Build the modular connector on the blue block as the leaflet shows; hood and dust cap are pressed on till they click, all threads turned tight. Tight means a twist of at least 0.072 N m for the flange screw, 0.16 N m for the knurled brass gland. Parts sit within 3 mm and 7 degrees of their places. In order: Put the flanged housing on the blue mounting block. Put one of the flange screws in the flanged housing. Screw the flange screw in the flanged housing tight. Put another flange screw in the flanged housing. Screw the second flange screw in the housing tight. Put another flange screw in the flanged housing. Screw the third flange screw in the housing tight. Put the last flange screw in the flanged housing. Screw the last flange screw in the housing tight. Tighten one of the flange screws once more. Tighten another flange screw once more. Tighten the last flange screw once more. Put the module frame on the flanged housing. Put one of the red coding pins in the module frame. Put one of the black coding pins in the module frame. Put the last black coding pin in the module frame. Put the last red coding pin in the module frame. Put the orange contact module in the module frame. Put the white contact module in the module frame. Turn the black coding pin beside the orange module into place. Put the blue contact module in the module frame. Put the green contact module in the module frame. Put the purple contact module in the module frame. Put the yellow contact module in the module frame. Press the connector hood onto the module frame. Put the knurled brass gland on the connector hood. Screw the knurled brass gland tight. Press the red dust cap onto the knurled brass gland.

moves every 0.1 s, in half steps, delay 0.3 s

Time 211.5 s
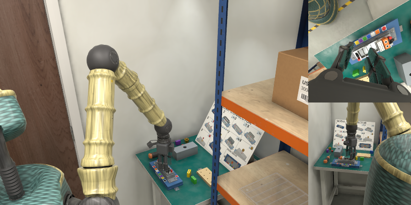C525 R501729540499600500533500594043e450573494

R498502499
R498504499
R498508499
R500510500
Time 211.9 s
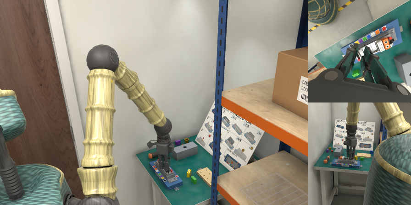C525 R501729540499600500533500594018e450573494

R500510500
R498510499
R498510499
R500510500
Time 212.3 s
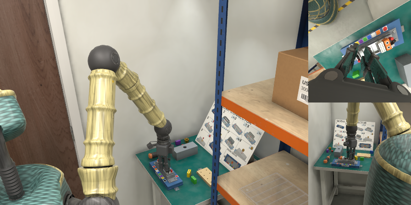C525 R501731540499600500533500594018e450574495

R499508497
R498504495
R499500493
R498498495
